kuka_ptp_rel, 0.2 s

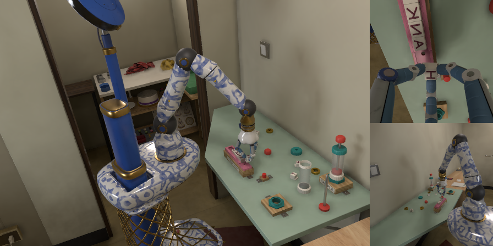R joints 49 20 -5 120 5 42 -2, 293 -303 99, 1 3 -100, 56 -83 -1, 21, tips 0 -20 145, 16 10 145, -16 9 145. Torso joints 526. Camera -607 -1179 980, 48 74 -47, 79 -60 -13

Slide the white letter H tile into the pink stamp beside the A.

PTP_REL {A1 4.07, A2 2.65, A3 0.60, A4 -0.02, A5 0.50, A6 -2.83, A7 -8.96}
GRIP(6.7)
